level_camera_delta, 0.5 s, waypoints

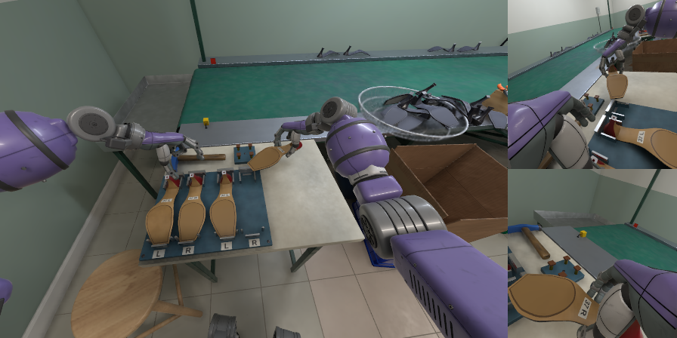R 107 428 455, -24 96 -12, -53 -3 85, 43, tips 15 17 124, 24 76 125, 7 75 125, -10 42 56. L -195 377 330, 30 94 -17, -61 5 -79, 76, tips 15 -1 124, 24 -92 125, 6 -92 125, -10 -40 66. Base. Head 10 50. Camera 510, 0 77 64, 100 0 0

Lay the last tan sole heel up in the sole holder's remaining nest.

R439499426499436501485t501511498i500493499m500496499r500500500 L500500500500500500501t500500500i500500500m500500500r500500500 B500500500 E500500
